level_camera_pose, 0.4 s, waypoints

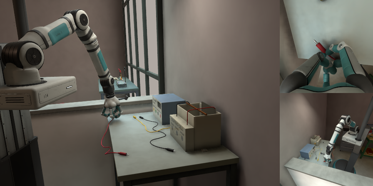R -184 445 1381, 11 98 13, -65 17 -74, 39, tips 0 28 100, 8 -2 134, 16 22 108, -16 22 108, -8 -2 134. Base. Camera 464, -1 20 98, 100 5 0
R454611595511598513435517426039t500500500i500500500m500500500r500500500l500500500 B500500500

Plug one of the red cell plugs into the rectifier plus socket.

R470608584516598509422518440039i493500495l507501496
